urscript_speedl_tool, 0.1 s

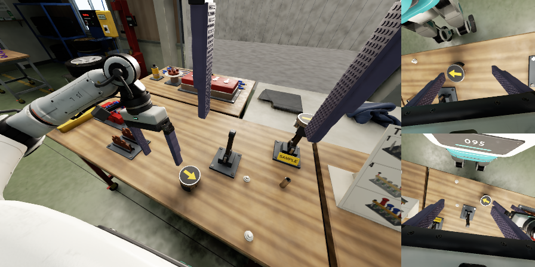R 71 106 142, 0 100 0, -94 0 33, 128. L -127 352 267, 16 97 -16, -87 21 44, 128. Base. Head 19 44. Camera 508, 0 69 72, 100 0 0

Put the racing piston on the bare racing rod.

speedl(in_tool([0.000, 0.000, 0.000, 0.00, 0.00, 0.00]), a=5) # right
rq_move(0) # right
speedl(in_tool([-0.041, -0.099, 0.035, -0.35, -0.04, 0.46]), a=5) # left
rq_move(0) # left
set_base([0.000, 0.000, 0.00])
set_head([0.00, 0.00])
